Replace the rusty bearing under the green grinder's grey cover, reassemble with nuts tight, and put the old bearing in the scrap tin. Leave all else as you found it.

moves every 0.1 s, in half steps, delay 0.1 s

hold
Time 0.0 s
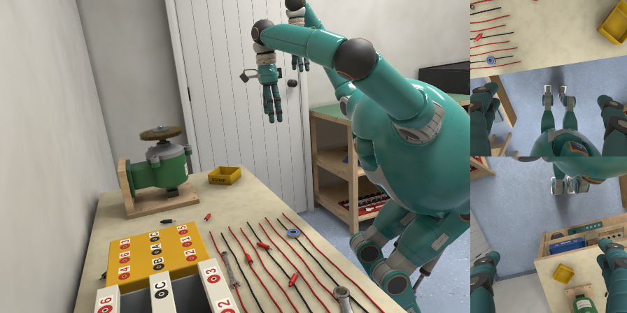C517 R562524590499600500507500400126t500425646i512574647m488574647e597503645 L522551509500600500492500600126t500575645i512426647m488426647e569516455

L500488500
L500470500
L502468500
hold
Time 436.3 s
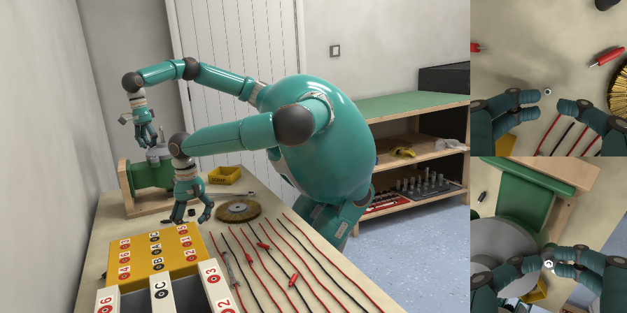C517 R416575546509599491421513561013t500484630i512514630m488514630e451517613 L460616463501600500578500563018t500518629i512483631m488483631e527545433

R506500499490386510500e492514509
R506500501488384508500
R506500501488384508500e494512509
R505502503490386508500
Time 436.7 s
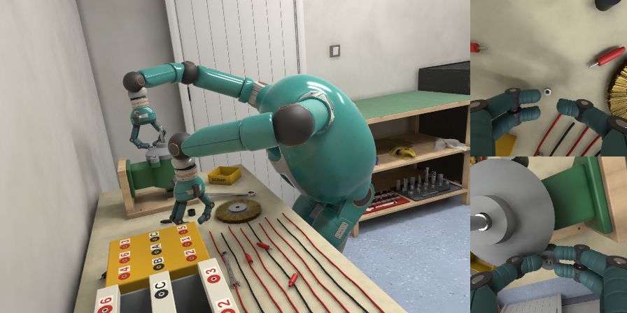C517 R417575546509599491403507479013t500484630i512514630m488514630e450520615 L460616463501600500578499563018t500518629i512483631m488483631e527545433

R505500503490386510500
R503500505490384510500e492516509
R501500504490384508500
R501500504490386508500e494516507
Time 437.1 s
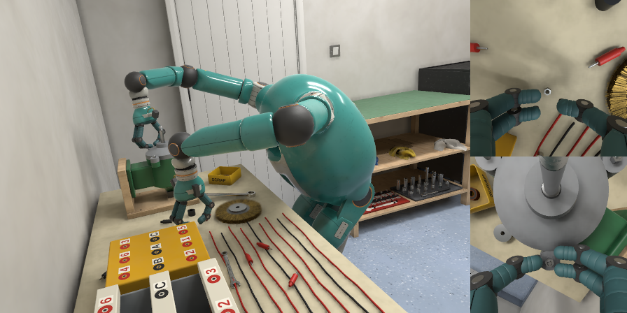C517 R418575547509599491453496412013t500484630i512514630m488514630e448523617 L460616463501600500578499563018t500518629i512483631m488483631e527545433

R501502506488386508500
R501502506488384508500e496512509
R499502506490384510500
R497502504490386510500
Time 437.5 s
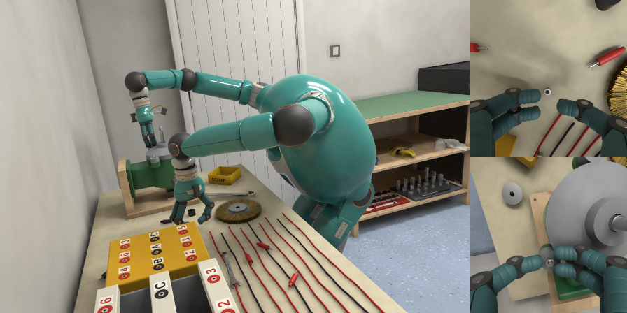C517 R418575548509599491536488407013t500484630i512514630m488514630e447527619 L460616464501600500578499563018t500518629i512483631m488483631e527545433

R495504503488386510500e494514501
R494504501488386510500
R494504501490386510500
R496504501490392508500t500505500i500496500m500496500e496512497
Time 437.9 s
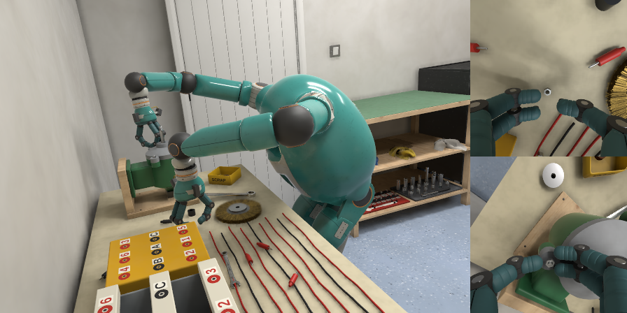C517 R417576549509599490594488467012t500485629i512514630m488514630e446531619 L460616463501600500578499563018t500518629i512483631m488483631e527545433

R498504500495432505500t500506500i500495500
R498504500498476502500m500495500
Rt500504500i500495500m500498500
R500502500500500500500t500498501i500495500m500501500
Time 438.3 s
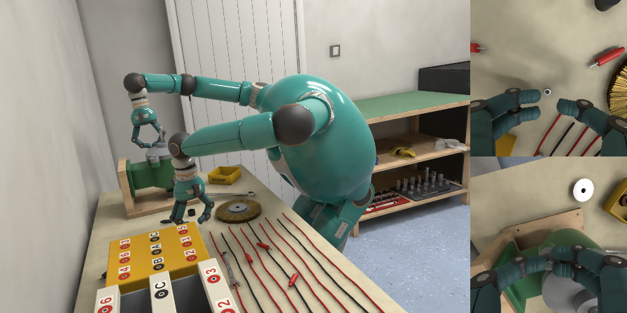C517 R416576549509599491599491508004t500490629i512510631m488512630e446531619 L460616464501600500578499563018t500518629i512483631m488483631e527545433

Ri500495500
Rt500501499i500499499m500497499
Rt500503499i500499499m500496499
R500502500500510500500
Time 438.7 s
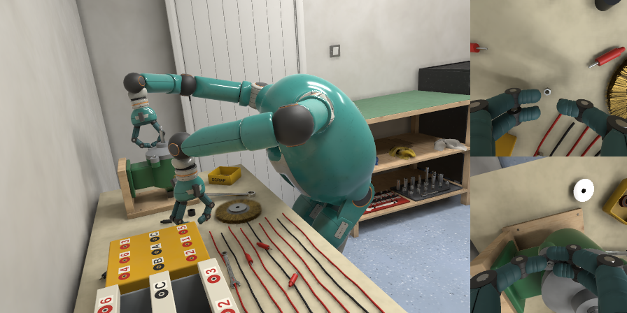C517 R416576549509599491599491509002t500489629i512506630m488512630e446531619 L460616464501600500578499563018t500518629i512483631m488483631e527545433

R502502500505548497500
R504502501510592492500i500499499m500495498
R506502499512612490500t500503498e504486499
R505502497512616490500t500504498i500498499m500494498
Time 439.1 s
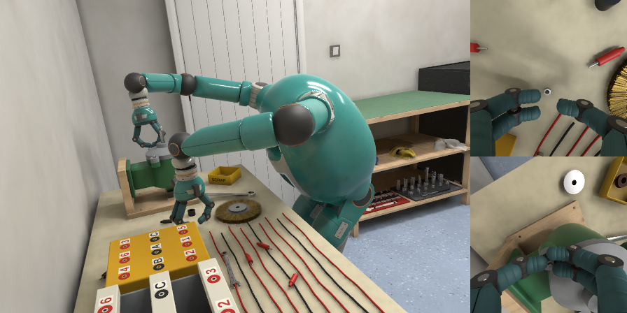C517 R417576549509599491596489474001t500490629i512506630m488511631e446530619 L460616464501600500578499563018t500518629i512483631m488483631e527545433

R505504495512618490500t500505497m500494497e506484499
R503504495512618490500i500498499
R501504494512618490500t500506497i500498499m500493497e506484493
R501504494512618490500t500506496m500492496
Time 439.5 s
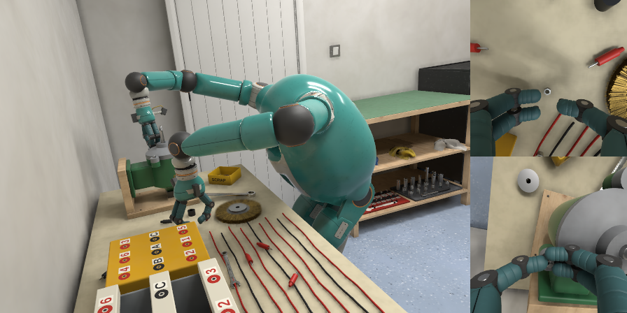C517 R418576548509599491533489406000t500490629i512503628m488512631e447526619 L460616464501600500578500563018t500518629i512483631m488483631e527545433

R499504494510618490500t500507496e506484493
R497504493510616490500t500508495m500491495
R497504493512616490500i500498499m500491496
R495504495512618490500e507482487
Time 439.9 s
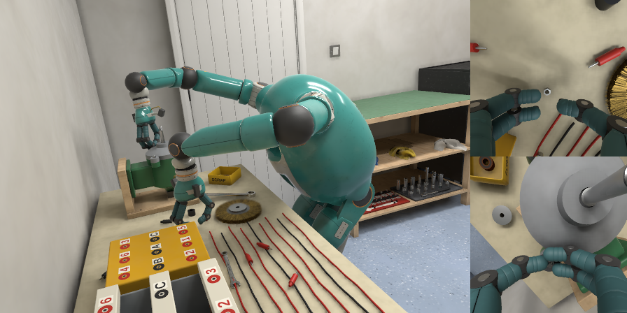C517 R418576547509599491449497414000t500490629i512502628m488512631e448523617 L460616463501600500578499563018t500518629i512483631m488483631e527545433

R493504496512618490500t500509494m500490495
R493504496512618490500
R492504498510618490500t500511493i500498499m500489495e508484491
R492504500510616490500e510480492 L498500500
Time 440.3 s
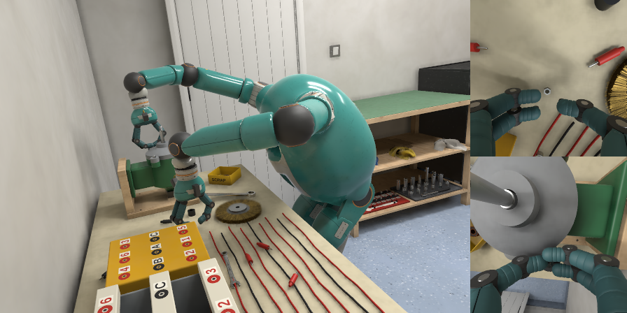C517 R417576546509599491402508483000t500490630i512501627m488511630e450519615 L460616463501600500578499563018t500518629i512483631m488483631e527545433

R491504502512616490500t500512492i500497498e510482492
R491504502512618490500e509484494
R493504505512618490500t500513490i500496498m500487494e507486493
R493506507512618490500
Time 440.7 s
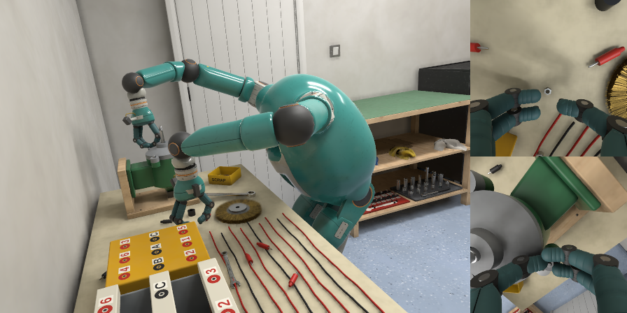C517 R416576546510599491417513555000t500491630i512501627m488511631e451516613 L460616463501600500578500563018t500518629i512483631m488483631e527545433

R494506507512618490500e509484496
R496504507512618492500e511478494
R496504509512616492500e513478497
R498504510510608492500t500510493m500490495e511480498
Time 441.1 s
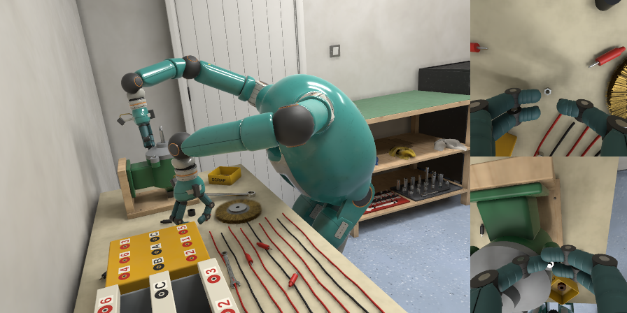C517 R415576547510599491489510599000t500491630i512500627m488512631e453513612 L460616463501600500578499563018t500518629i512483631m488483631e527545433

R498504508507568493500t500504498i500499500m500496499
R499504504503528496500t500499500i500501500m500501500
Rt500497500i500502500m500502500
Rt500496500i500504500m500504500
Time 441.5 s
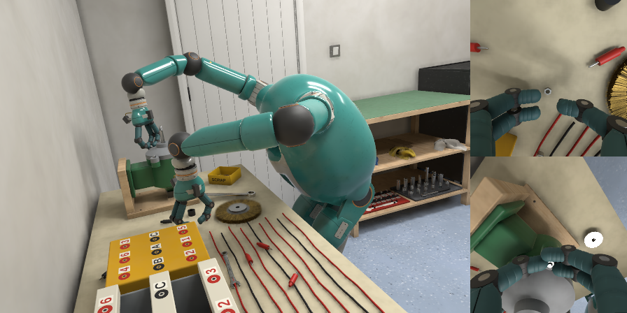C517 R415576548510599490540505591000t500490629i512500627m488512631e455510611 L460616463501600500578499563018t500518629i512483631m488483631e527545433

Rt500495501i500505500m500505500
Rt500494501i500511502m500506500
Rt500494501i500510503m500506500
Rt500495501i500509503m500505500
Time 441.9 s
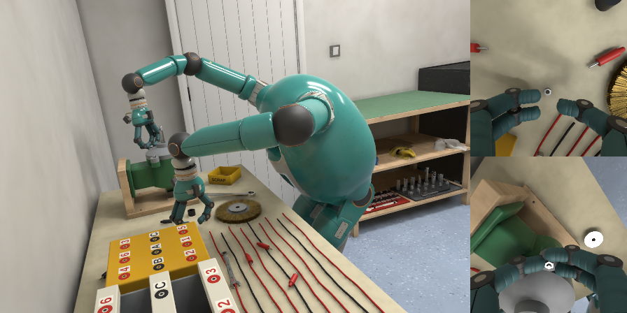C517 R415576548510599491541505591009t500486629i512507628m488516630e455510612 L460616463501600500578499563018t500518629i512483631m488483631e527545433

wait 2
Rm500498500
Rt500499501m500495500
Rt500500501
Rm500496500
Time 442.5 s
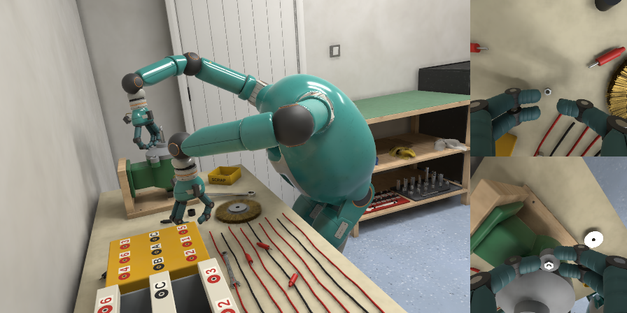C517 R415577548510599491541505591017t500482629i512514630m488518631e455510612 L460616463501600500578499563018t500518629i512483631m488483631e527545433

R500502500500494502500t500503499i500498499m500498499
R498502498497462504500t500508496i500494497m500495497
R499502496493428505500t500510494i500492496m500492496
R499500494491412506500t500507496i500494497m500493496e492514500
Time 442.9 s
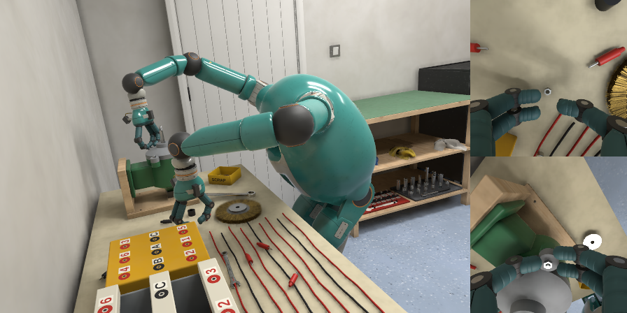C517 R415577548510599491529506595013t500485629i512512630m488517631e454511612 L460616463501600500578499563018t500518629i512483631m488483631e527545433

R499498494490408508500t500497502i500505502m500497500
R501498494492408509500t500496502
R501500494492416509500t500497502i500499503m500499500
R501502496495448505500i500497502m500501500
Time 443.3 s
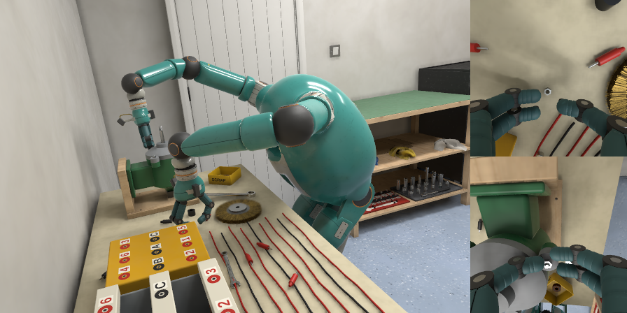C517 R415576547509599491456512589012t500485629i512512629m488516631e452515613 L460616463501600500578499563018t500518629i512483631m488483631e527545433

R502502498498480502500
Ri500495500
Rt500502500i500498499m500498499
Rt500507497i500495497m500493497
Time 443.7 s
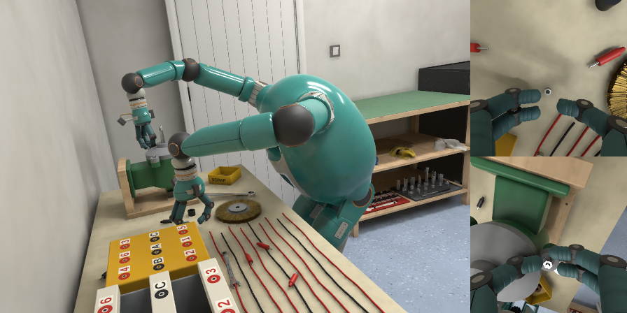C517 R415576546509599490442513581011t500485629i512508631m488518631e452516613 L460616463501600500578499563018t500518629i512483631m488483631e527545433

Rt500512494i500493495m500489495
Rt500512493i500492495m500488494
R500504500502506498500
R500504502505534497500t500511494m500486494e505490495
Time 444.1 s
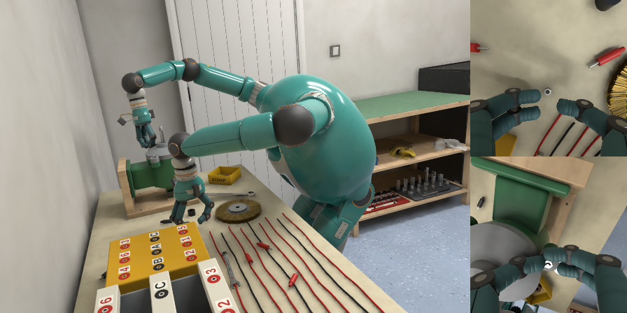C517 R415576546509599490443513581005t500488628i512501627m488518631e452516613 L460616463501600500578499563018t500518629i512483631m488483631e527545433

R497504504507564495500
R499504506507578493500t500511494i500498500
R501504506508582491500m500485493e509486496
R503504507507584493500t500511493i500497499
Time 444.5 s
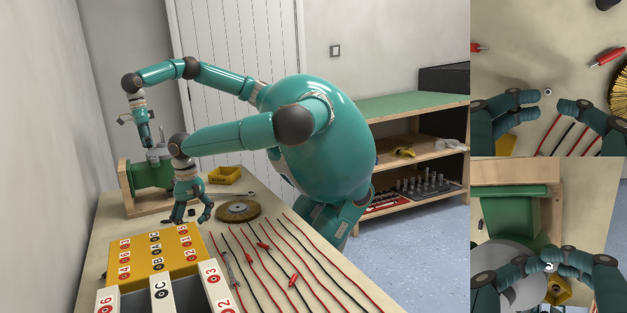C517 R415576547509599491477511597003t500489628i512499626m488518632e453514612 L460616463501600500578499563018t500518629i512483631m488483631e527545433

R503504505507578493500t500508495i500498499m500487494
R506502499505548495500t500501499i500499499m500497499
R506498493502518498500t500495502i500501499m500504501
Rt500493502i500502500m500506501
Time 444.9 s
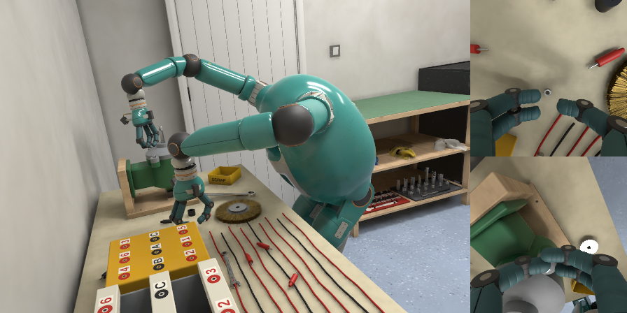C517 R415577549509599491528506596000t500493626i512500626m488515631e454511612 L460616464501600500578500563018t500518629i512483631m488483631e527545433

Rt500493502i500503500m500507501
Rt500494502m500504501
Ri500510502m500499500
Ri500510503m500495499
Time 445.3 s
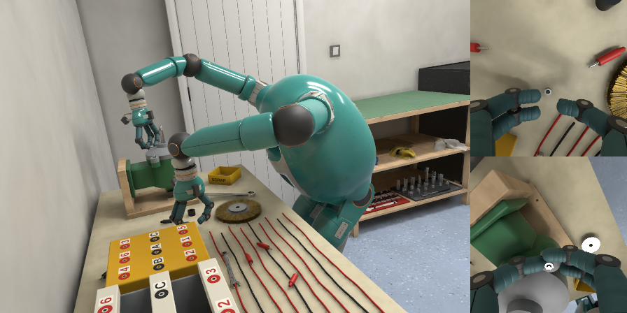C517 R415577548510599491528506596009t500486628i512502626m488521632e454511612 L460616463501600500578499563018t500518629i512483631m488483631e527545433

Ri500509503m500494499
Ri500505502
Rt500499501
Rm500496499
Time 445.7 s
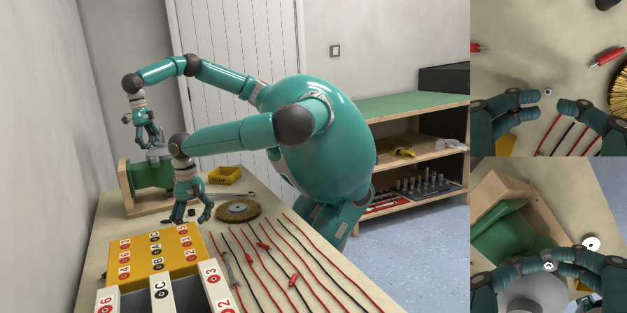C517 R415577548510599491529506596013t500485629i512512629m488518632e454511612 L460616463501600500578499563018t500518629i512483631m488483631e527545433

hold
L500504498500498500500
R500490500m500496498 L503516496500486502500
R501476504m500495498 L506530493500474502500
R508464528502490502500 L505532495500480500500
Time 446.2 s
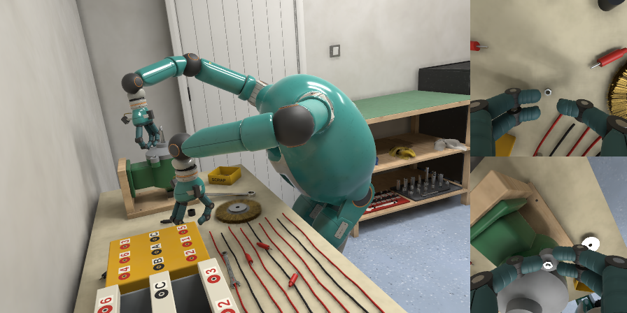C517 R415575548510599491529506596013t500484629i512513630m488515631e455510612 L460618463500600500573500568018t500518629i512483631m488483631e528546433

R518462561504480503500i500501501m500499500e517466557 L502528498
R526472589503474505500m500501500e521464584 L500520502
R529490604505470505500i500502501 L500512502
R532502611505468505500e516498612 L500506500
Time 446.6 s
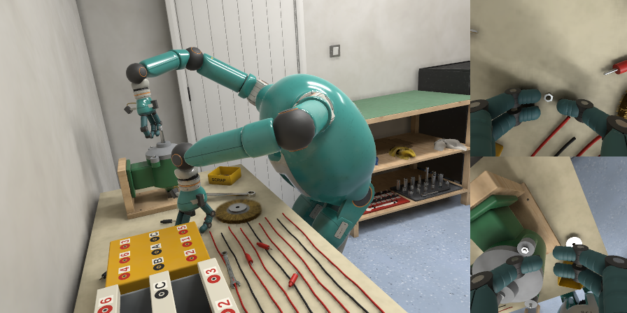C517 R420569563507600494514505599012t500484630i512513630m488513630e459504629 L461624462500600500569500573018t500518629i512483630m488483631e527548433

R533500609505468507500m500501500e521508615
R533500609505468507500e524518611
R533500609505470505500e528530610
R533498607503476505500e531542608
